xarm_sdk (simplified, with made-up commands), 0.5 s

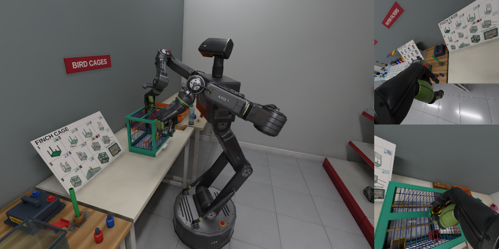R 421 -105 281, 5 0 -100, 49 -87 2, 18, tips 14 30 124, 21 63 126, 4 64 125, -13 58 121, -28 60 109. L 376 411 353, -1 0 -100, -100 1 1, 10, tips 15 -29 125, 15 -64 126, 6 -43 74, -9 -40 66, -22 -39 60. Base. Camera 461 1068 691, -22 -88 -41, -97 22 5
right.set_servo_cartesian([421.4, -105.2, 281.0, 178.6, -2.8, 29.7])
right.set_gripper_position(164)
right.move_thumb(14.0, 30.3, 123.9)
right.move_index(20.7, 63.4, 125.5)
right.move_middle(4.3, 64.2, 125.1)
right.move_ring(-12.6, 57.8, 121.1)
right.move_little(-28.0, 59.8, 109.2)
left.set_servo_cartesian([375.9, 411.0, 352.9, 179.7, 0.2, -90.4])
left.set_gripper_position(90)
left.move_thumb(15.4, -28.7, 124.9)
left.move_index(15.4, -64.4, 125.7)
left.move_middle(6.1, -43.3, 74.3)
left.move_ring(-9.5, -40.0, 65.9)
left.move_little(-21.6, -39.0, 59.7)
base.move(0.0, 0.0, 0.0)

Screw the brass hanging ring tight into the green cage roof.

right.set_servo_cartesian([422.1, -106.4, 283.3, 178.7, -2.8, 15.5])
right.set_gripper_position(30)
right.move_thumb(17.9, 45.5, 119.8)
right.move_index(20.1, 53.8, 122.5)
right.move_middle(4.2, 57.6, 123.2)
right.move_ring(-12.6, 57.9, 121.1)
right.move_little(-27.9, 59.7, 109.2)
left.set_servo_cartesian([375.9, 410.9, 352.9, 179.7, 0.2, -90.4])
left.set_gripper_position(87)
left.move_thumb(14.9, -27.9, 124.9)
left.move_index(15.3, -64.1, 125.6)
left.move_middle(6.0, -43.0, 73.8)
left.move_ring(-9.5, -40.0, 66.0)
left.move_little(-21.5, -39.0, 59.8)
